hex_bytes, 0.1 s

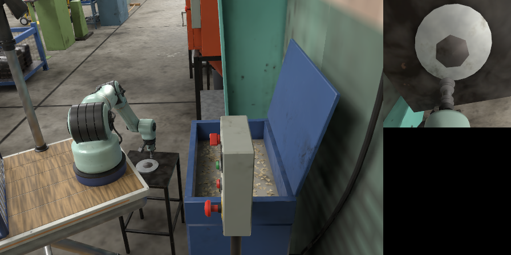R -276 1043 1530, 1 100 2, -98 1 19, 40. Camera 1637, -3 49 87, 100 5 0

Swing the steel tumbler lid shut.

81A7A16E080B7BE86A000
